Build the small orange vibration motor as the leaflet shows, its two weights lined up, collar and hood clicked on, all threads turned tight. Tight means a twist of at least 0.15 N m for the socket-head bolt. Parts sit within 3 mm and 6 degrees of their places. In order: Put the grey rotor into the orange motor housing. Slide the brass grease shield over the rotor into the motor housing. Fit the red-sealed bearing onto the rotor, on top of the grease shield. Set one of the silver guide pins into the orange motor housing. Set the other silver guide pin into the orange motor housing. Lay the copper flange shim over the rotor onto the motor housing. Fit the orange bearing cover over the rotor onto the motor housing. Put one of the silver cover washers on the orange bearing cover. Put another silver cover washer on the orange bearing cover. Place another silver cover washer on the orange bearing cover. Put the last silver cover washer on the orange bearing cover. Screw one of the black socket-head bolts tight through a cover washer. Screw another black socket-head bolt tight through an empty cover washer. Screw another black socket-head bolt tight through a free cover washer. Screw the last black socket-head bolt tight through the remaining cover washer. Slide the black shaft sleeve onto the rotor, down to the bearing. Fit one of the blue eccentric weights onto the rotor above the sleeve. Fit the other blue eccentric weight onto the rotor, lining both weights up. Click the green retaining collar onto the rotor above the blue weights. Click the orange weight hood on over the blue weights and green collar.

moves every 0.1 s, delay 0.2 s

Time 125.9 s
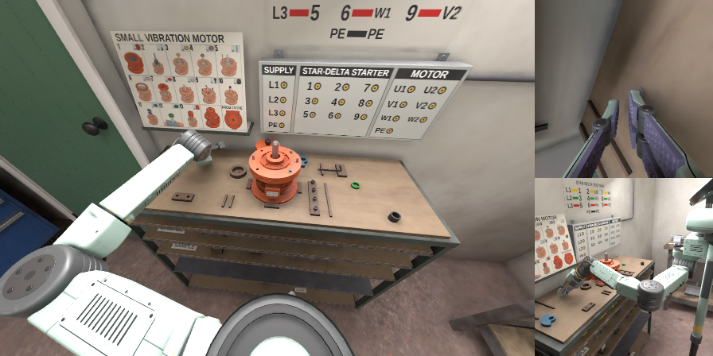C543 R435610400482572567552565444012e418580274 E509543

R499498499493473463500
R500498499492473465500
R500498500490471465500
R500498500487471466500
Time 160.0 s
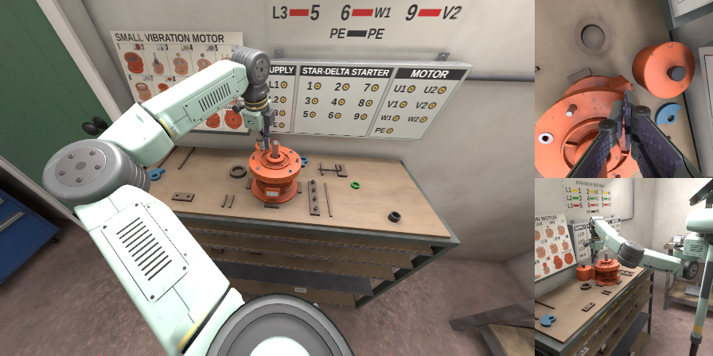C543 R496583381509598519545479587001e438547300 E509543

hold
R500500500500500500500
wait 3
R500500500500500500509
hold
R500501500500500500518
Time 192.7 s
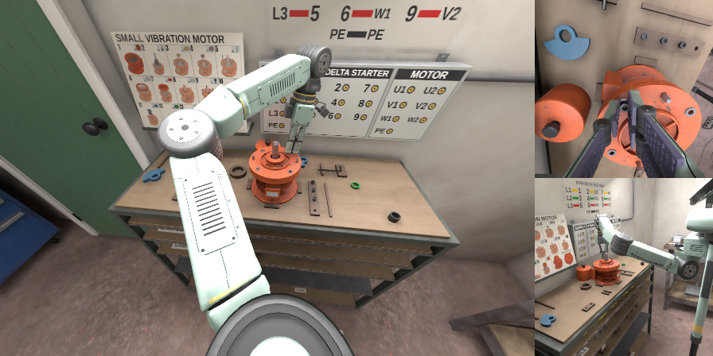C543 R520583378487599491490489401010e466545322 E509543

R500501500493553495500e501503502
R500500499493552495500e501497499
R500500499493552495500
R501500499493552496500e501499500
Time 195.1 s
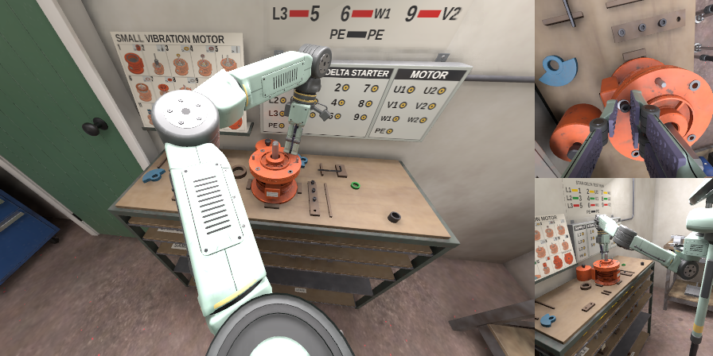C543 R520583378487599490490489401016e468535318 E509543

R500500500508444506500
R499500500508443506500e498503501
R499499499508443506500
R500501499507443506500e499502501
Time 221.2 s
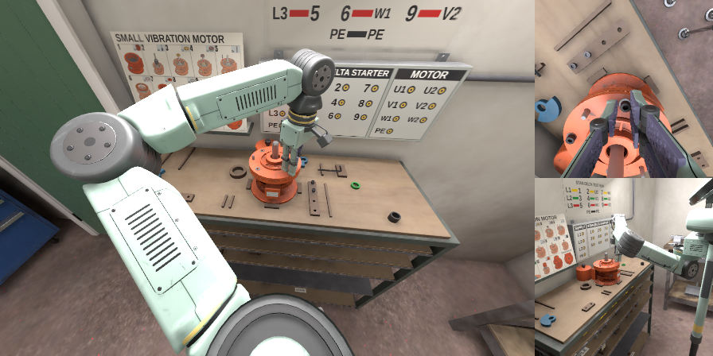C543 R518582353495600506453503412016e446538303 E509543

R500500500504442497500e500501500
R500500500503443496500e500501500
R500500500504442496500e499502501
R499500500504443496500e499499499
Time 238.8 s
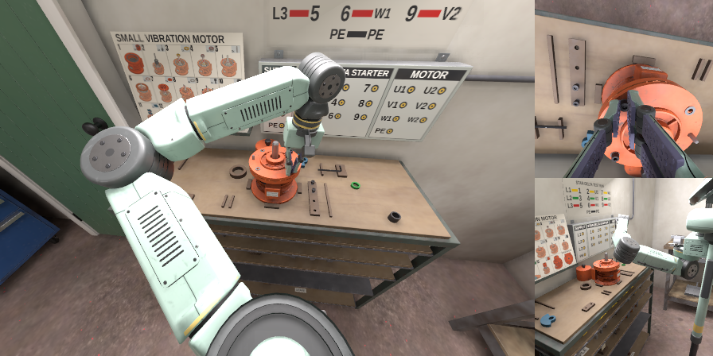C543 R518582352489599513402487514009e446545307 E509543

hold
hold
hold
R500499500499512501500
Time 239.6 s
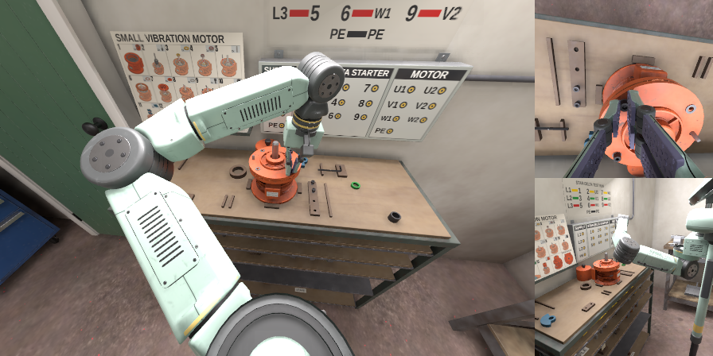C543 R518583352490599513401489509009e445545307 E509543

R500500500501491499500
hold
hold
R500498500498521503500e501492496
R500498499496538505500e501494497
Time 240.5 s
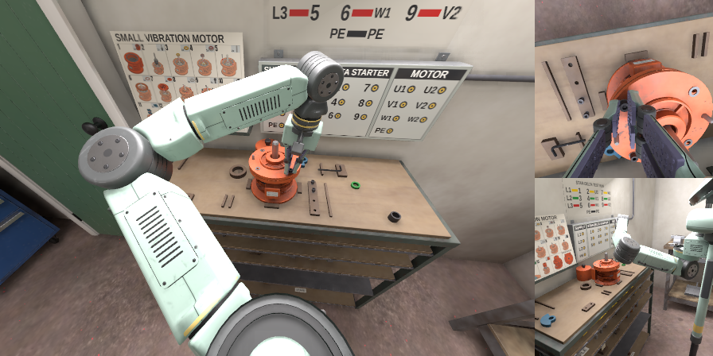C543 R518582352490599512405487529010e446545307 E509543

R500500500500500500500
hold
hold
hold
R500500500500500500510
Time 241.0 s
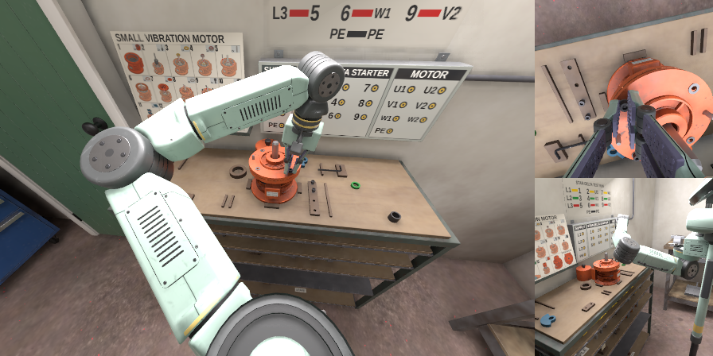C543 R518582352490599512405487529009e446545307 E509543

R500500500500500500509
hold
hold
hold
hold
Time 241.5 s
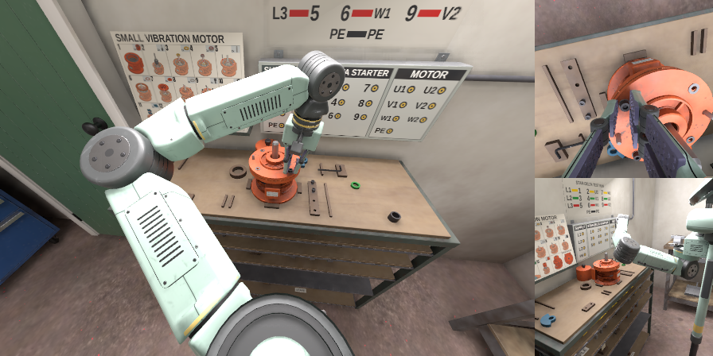C543 R518582352490599512405487529018e446545307 E509543

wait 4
R500498500500501500500
R500497500
hold
hold
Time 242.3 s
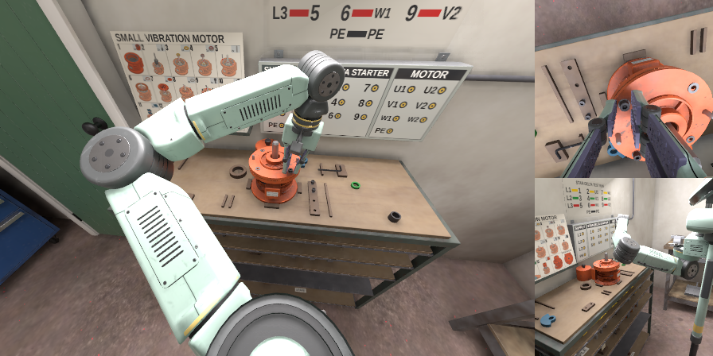C543 R518582352490599512406487530018e446545307 E509543

hold
R500490501500500500503
R501481501501499500510
R507486502501489499500
R514496504501477497500
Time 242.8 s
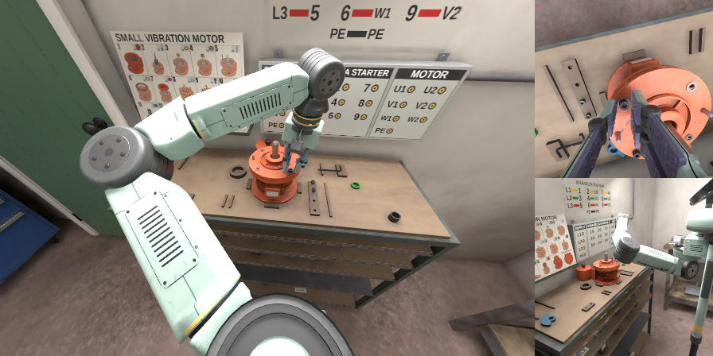C543 R518578352490599513406487530020e447543307 E509543

R520502506501467495500
R524504507502460493500
R526505507502457493500
R525507506501457494500e518495510
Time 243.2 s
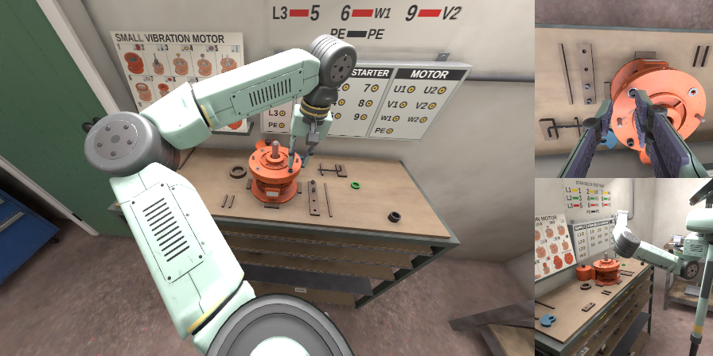C543 R525577354491599510401492492028e453538309 E509543

R523510506501457494500e516503513
R521512505501456494500e513505512
R517514504500456495500e510511513
R512517503500457495500e506509509
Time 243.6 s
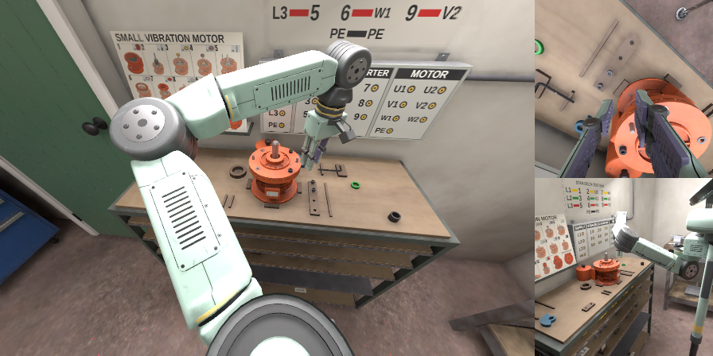C543 R535580357494600507426500433028e460537314 E509543

R507521503500457496500e501504503
R504523501499457496500e498513506
R502525500499457497500e496516506
R501527500499458497500
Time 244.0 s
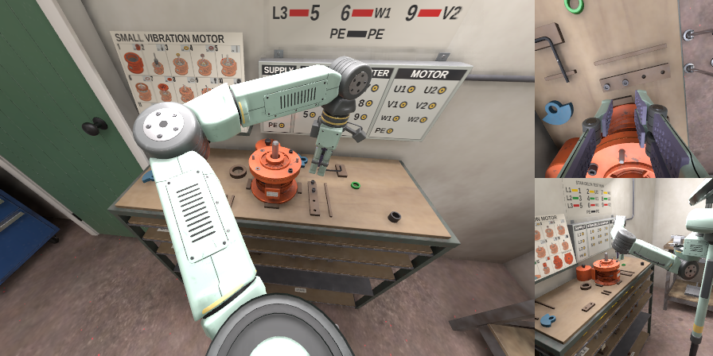C543 R540588359497600503482503402028e462542318 E509543

R500526500499467498500
R499522499499478499500
R500514499500488499500
hold
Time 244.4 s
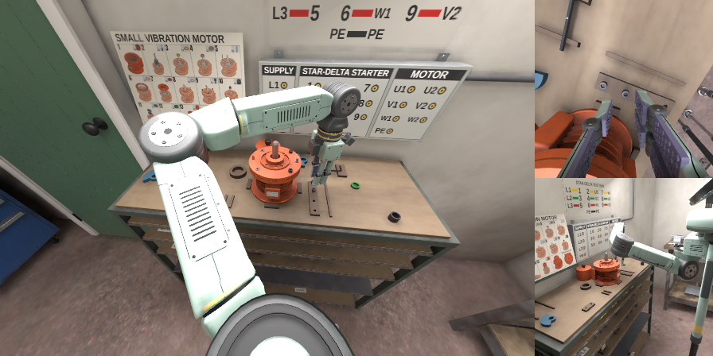C543 R541600358499600500536501407028e460545319 E509543

R500500500500500500500
hold
R500501500500501500492
R500509500
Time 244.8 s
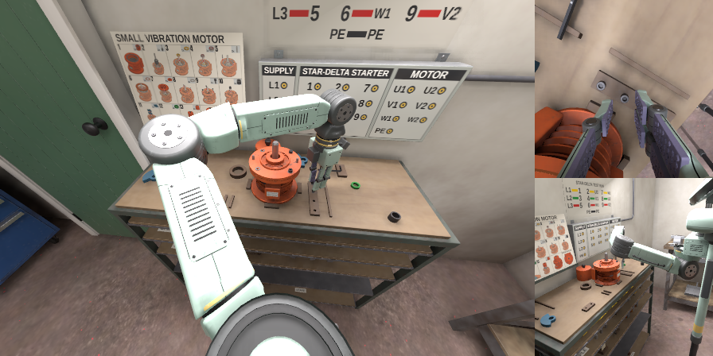C543 R541602358500600500542500409028e460545319 E509543

R499516500
R499518500
R500513500
R500507500
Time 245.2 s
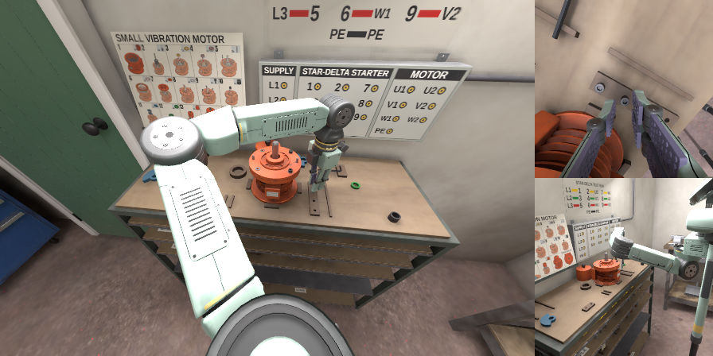C543 R540607358500600500542500409020e459548319 E509543

hold
R500500500
R500500500500500500488
hold
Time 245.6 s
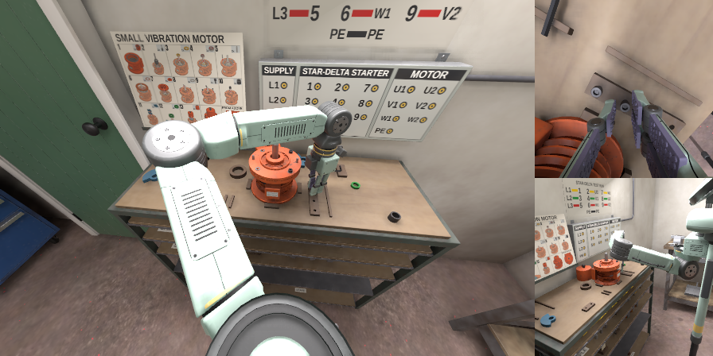C543 R540610358500600500542500409020e459548319 E509543

hold
hold
hold
hold
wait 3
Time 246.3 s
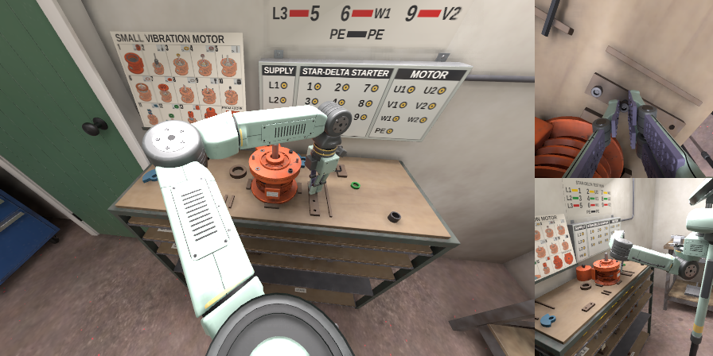C543 R540610358500600500542500409010e459548319 E509543

hold
R500501500500500500497
hold
hold
hold
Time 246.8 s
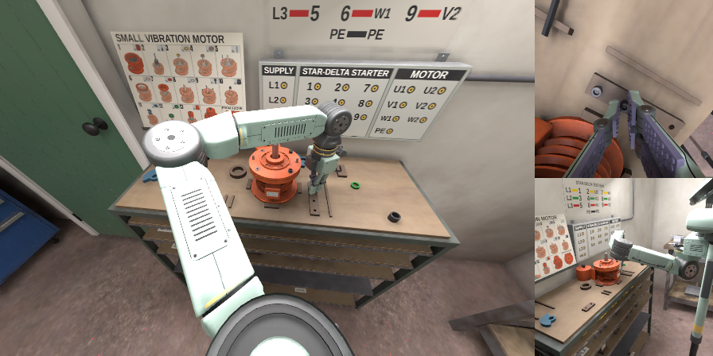C543 R540610358500600500542501409009e459548319 E509543

hold
R500495500
R500488500
R500484500
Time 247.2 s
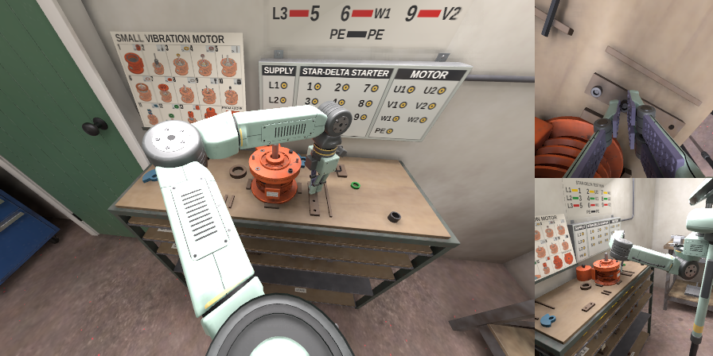C543 R540609358500600500542500409009e459548319 E509543

R499483500
R496478500
R491470500
R487460500
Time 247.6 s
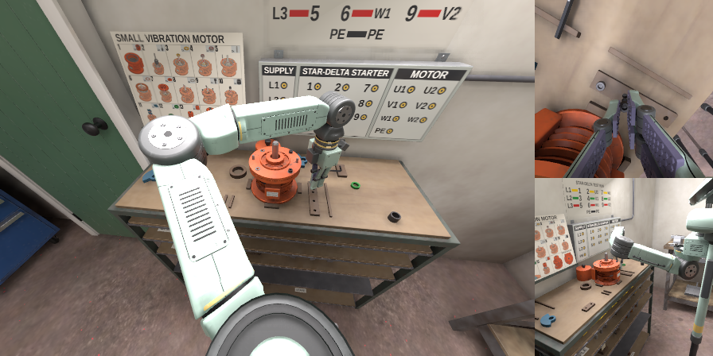C543 R540601358500600500541500409009e459545318 E509543

R485453499
R484450499
R484450499499499500500
R483450499499493500500e499488491
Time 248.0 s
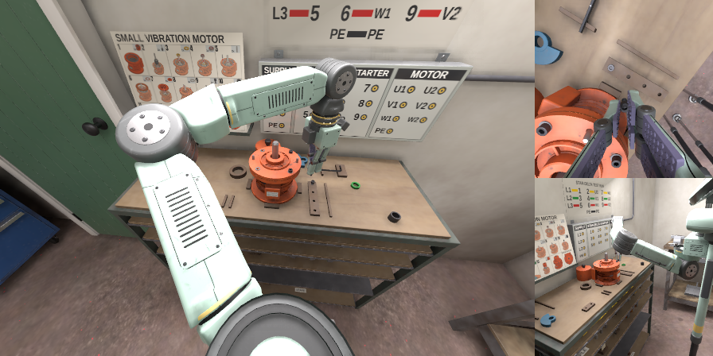C543 R533581358500600501541501409009e457537312 E509543

R482453499500485500500e499493494
R482463499500473501500
R483476499500462501500e498488489
R487489500500457500500e496494492
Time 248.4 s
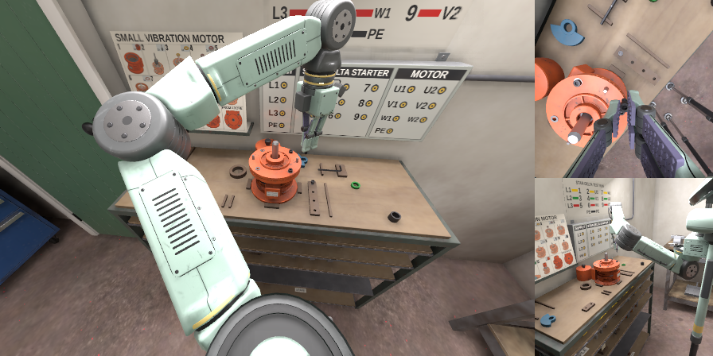C543 R526561357500600500561500421009e457531308 E509543

R489497501500455500500e495495492
R491501500500456500500e495499495
R491501499500456500500e495499495
R491500499500457500500e494501496
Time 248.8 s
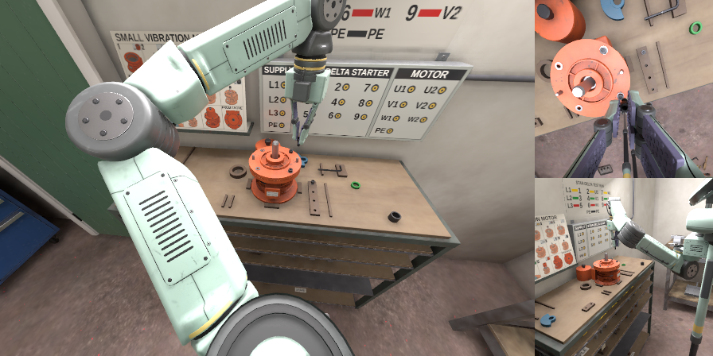C543 R521558357500600500597500475009e454529304 E509543

R491500499500457500500e495500496
R491500500500456500500e495502497
R490500500500456500500e495499495
R490500500500456500500e495501496
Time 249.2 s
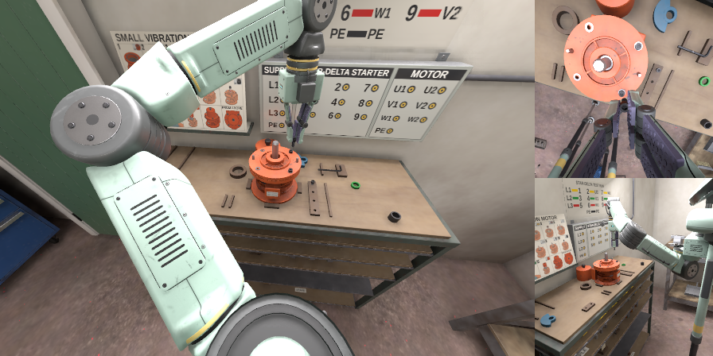C543 R517559357500600500592500539009e452530302 E509543

R491500499500456500500e496497493
R491501499500456500500e495499495
R490500499500455500500e495498494
R490500500500456500500e495502496
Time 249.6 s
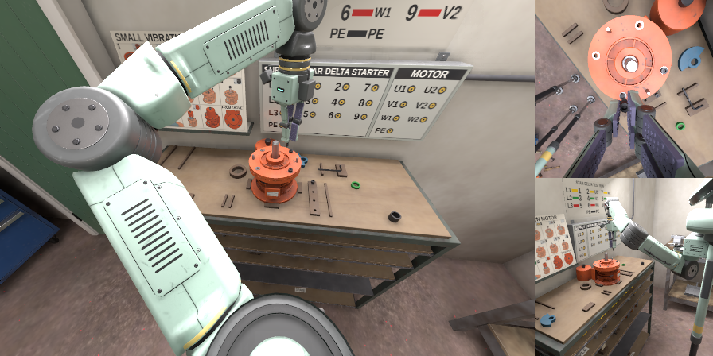C543 R513559356500600500549500587009e450529300 E509543

R490501500500456500500e495500494
R485507499500458500500e492496487
R477515498500462500500e487495480
R470525498500476500500e480505480
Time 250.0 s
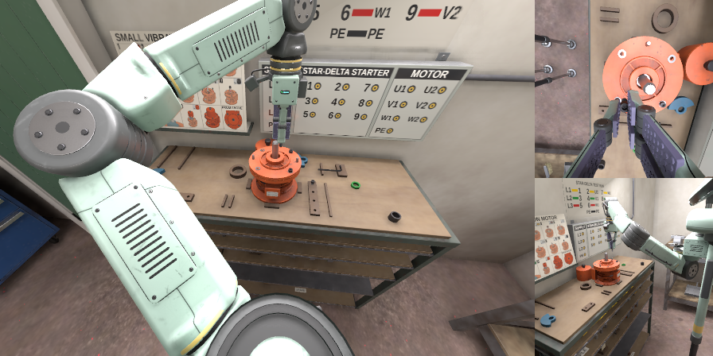C543 R507560356500600500485500599009e447529296 E509543

R468532499500490500500e476515484
R473533499500496500500
R483527499
R492516499
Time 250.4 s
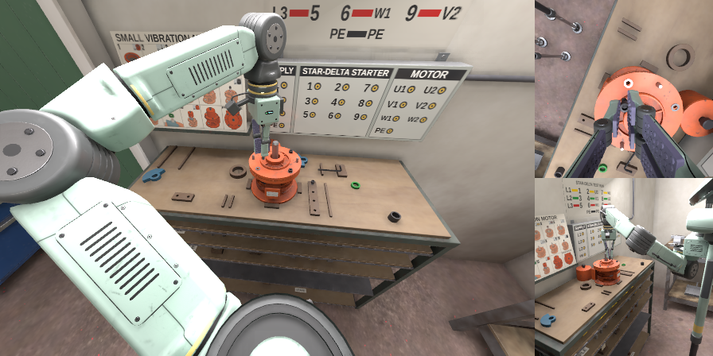C543 R495573355500600500463500593009e438533288 E509543

hold
hold
hold
R500500501
R500501501
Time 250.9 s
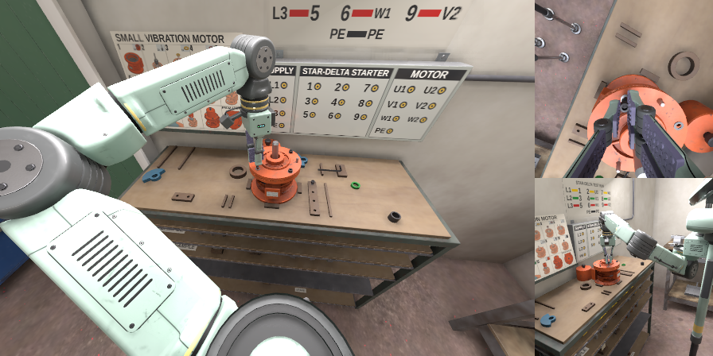C543 R493577355500600500462500593009e436535287 E509543

R500502502
R500503502
R500503501
R500503500
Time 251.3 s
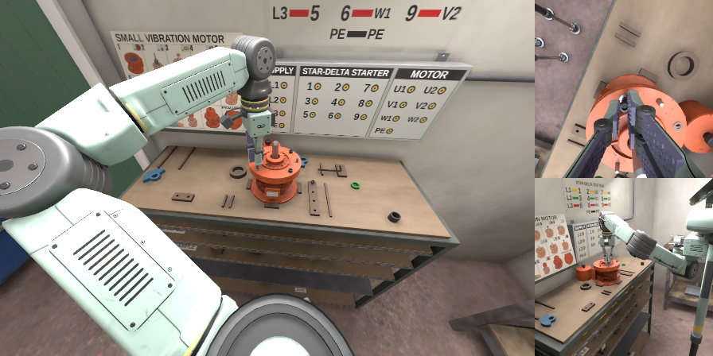C543 R493578356500600500462500593009e436536288 E509543

hold
R500501498
R500501497
R500503498
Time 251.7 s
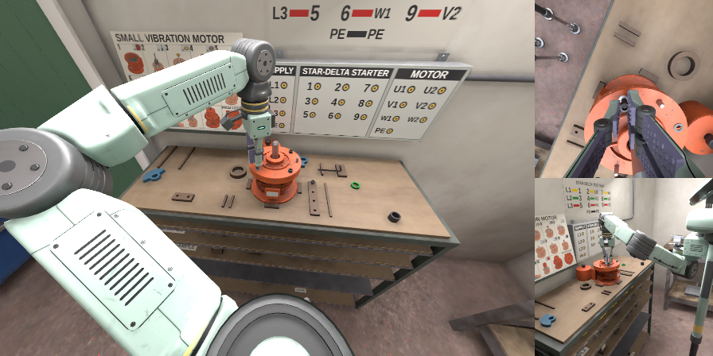C543 R493578355500600500463500593009e436536288 E509543

R500505500
R500505500
R500505500
R500505500
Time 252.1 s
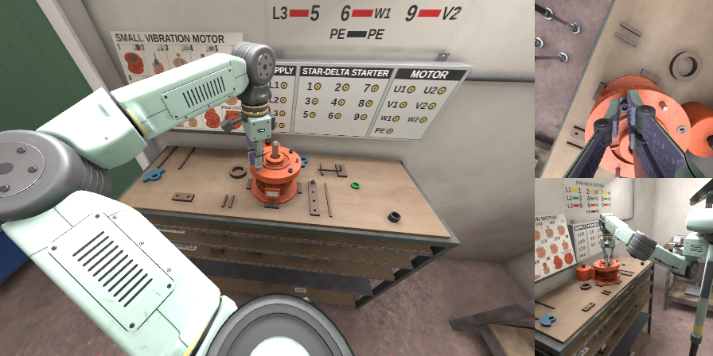C543 R493580355500600500463500593009e435536287 E509543

R500505500
R500504500
R500500500
hold
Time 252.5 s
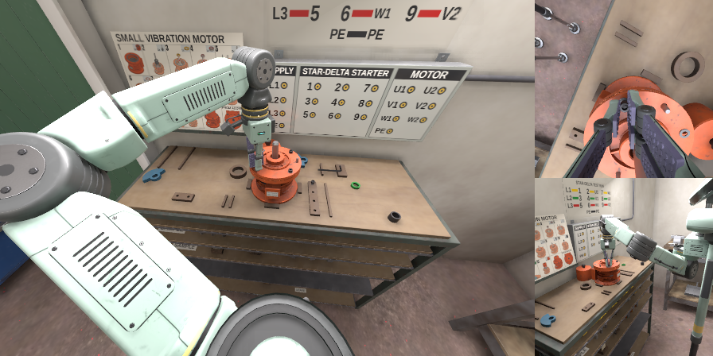C543 R493582355500600500463499593009e435537287 E509543

hold
hold
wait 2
R500499500500522500500
R500499500500545500500
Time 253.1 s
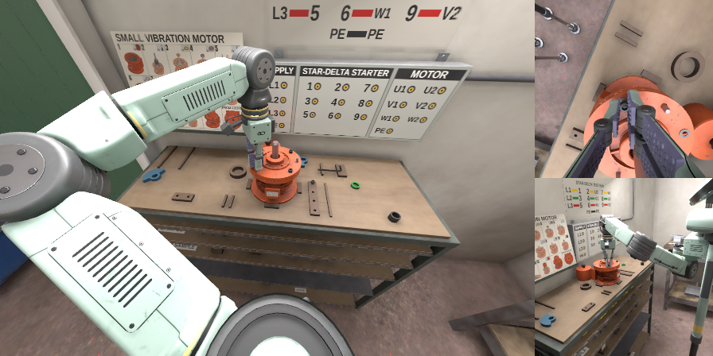C543 R493581355500600500463500593009e435537287 E509543

R500499501499552500500
R500499501499553500500
R500499501500553500500e498513507
R500499501500554499500e499508504
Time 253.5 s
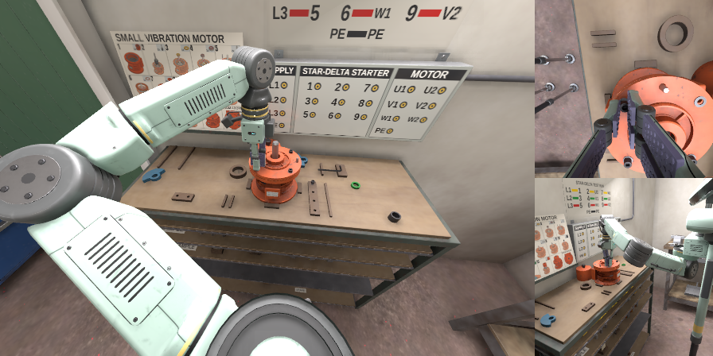C543 R492581355499600499533501594009e433545292 E509543

R500498501500554499500e499502500
R500498501500553500500e500500500
R500498501500553500500e500499500
R500498501500553500500e500500500
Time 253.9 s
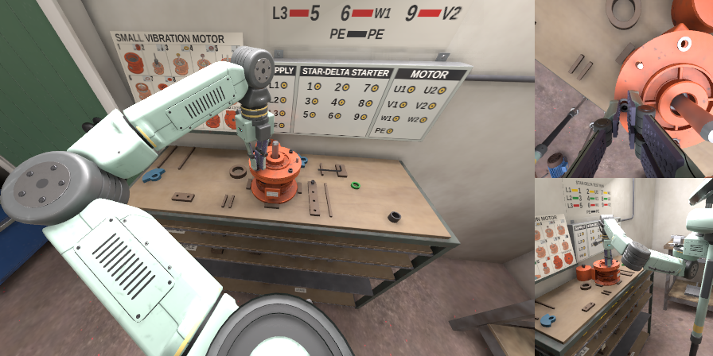C543 R492581355500600500591501541009e433547292 E509543

R500498501500554499500e500499499
R500498501500552499500e500500500
R500498501500552500500e500499500
R500498501501554500500e501500501
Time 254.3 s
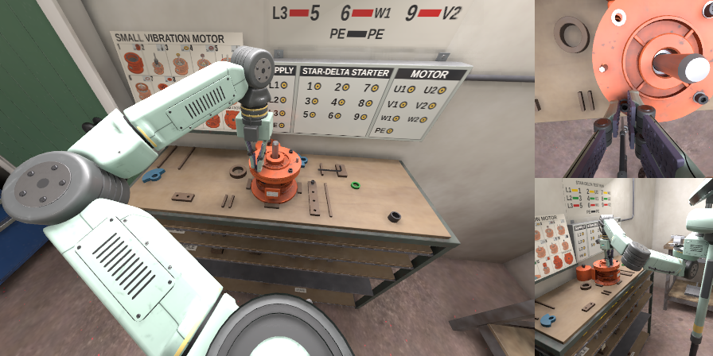C543 R492581355500600499593500464009e433547292 E509543

R501498501500553500500e501498500
R501498501500554500500e501500501
R501498501500554500500e500498500
R501498501500552500500e500500500
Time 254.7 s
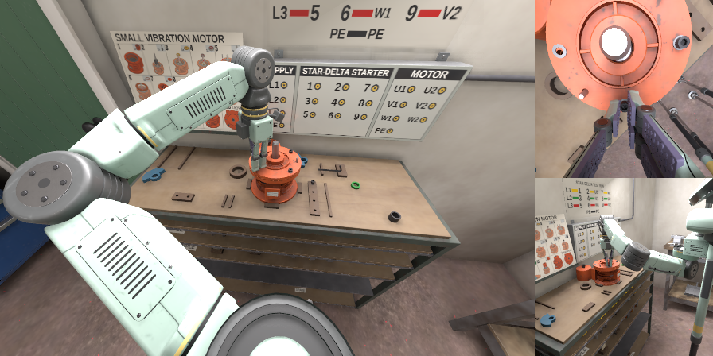C543 R492581355500600500538500408009e433547293 E509543

R501498501500554500500e500498500
R501498501500554499500e500500500
R501498501500554499500e500499499
R501498500500553500500e500500500
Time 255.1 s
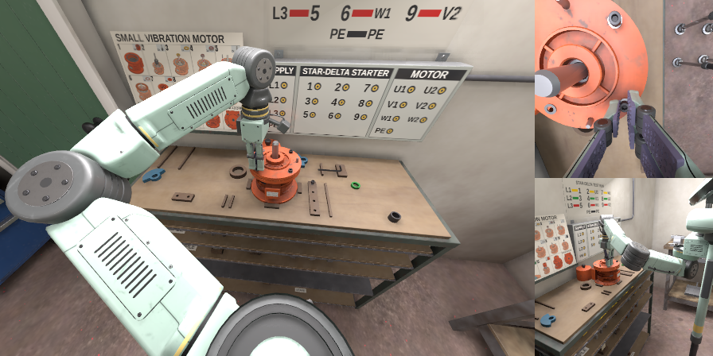C543 R493582355500600500461500408009e433547293 E509543

R501498500500554500500e500498500
R501498500500553500500e500500500
R501498500500552500500e500499499
R500498500500553500500e500500500
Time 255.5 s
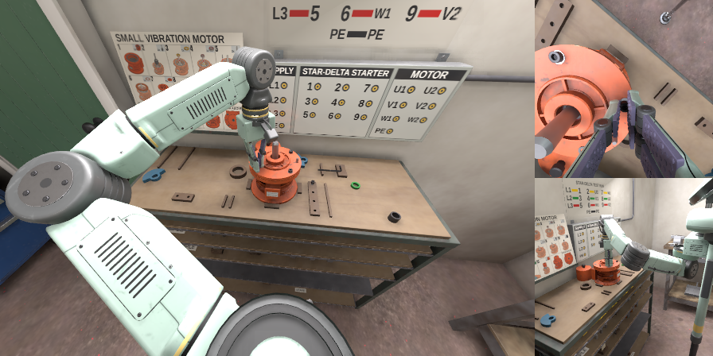C543 R493582355500600500407500464009e433547293 E509543

R500498500500553499500
R500498500500551500500e500509505
R500498500500532500500
Re500497499
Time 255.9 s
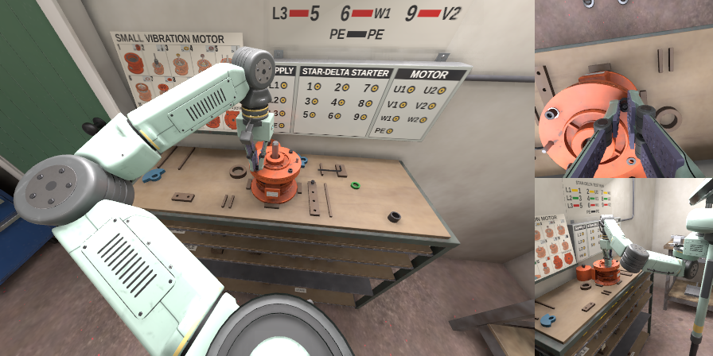C543 R493582355500600500408500540009e433550294 E509543

hold
hold
R500500500500500500500
hold
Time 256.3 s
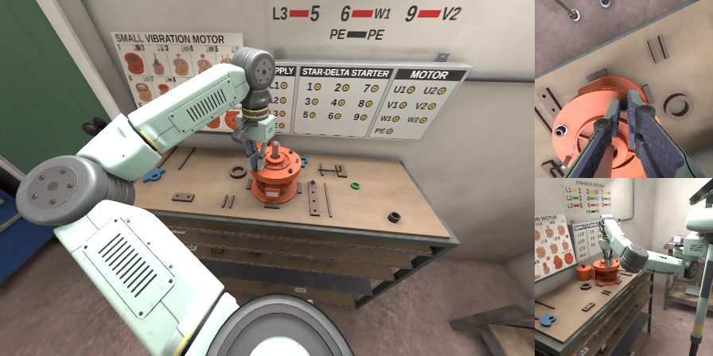C543 R493582355500600500413500549009e433549294 E509543

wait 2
R500497500501476500507
R500497501501452499500
R500497501501443499500
R500497501500442499500e505474487
R500497501500442499500e504480490
